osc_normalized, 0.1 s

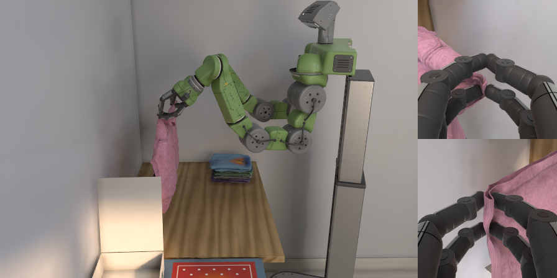R 642 134 493, 71 21 -67, -65 -15 -74, 0, tips 20 -7 148, 18 8 148, -18 8 148, -18 -7 148. L 572 430 534, 74 19 -64, 62 16 77, 0, tips 19 3 147, 18 -6 148, -18 -12 145, -18 4 146. Base. Camera 13 1681 910, 28 -90 -33, -96 -29 -1

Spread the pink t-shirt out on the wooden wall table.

[0.011, -0.003, 0.000, 0.000, 0.000, 0.000, 1.00, 0.000, 0.000, 0.000, 0.000, 0.000, 0.000, 0.000, 0.000, 0.000, 0.000, 0.000, 0.000, 0.008, -0.004, -0.002, 0.000, 0.000, 0.000, 1.00, 0.000, 0.000, 0.000, 0.000, 0.000, 0.000, 0.000, 0.000, 0.000, 0.000, 0.000, 0.000, 0.000, 0.000, 0.000]
